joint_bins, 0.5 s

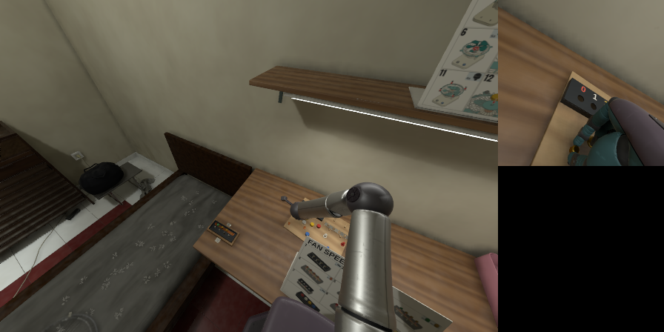R joints -11 71 22 88 71 -40 -50, 589 203 25, 0 0 -100, 96 -28 0, 2, tips 15 33 125, 16 57 126, 7 44 74, -10 40 66, -22 40 59. Torso joints 805. Base. Camera 14 198 895, 62 38 -69, 52 -85 0

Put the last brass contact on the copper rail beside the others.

129 117 131 135 136 127 122 0 129 129 127 128 128 128 128 128 124 127 128 125 128 128 125 128 128 128 128
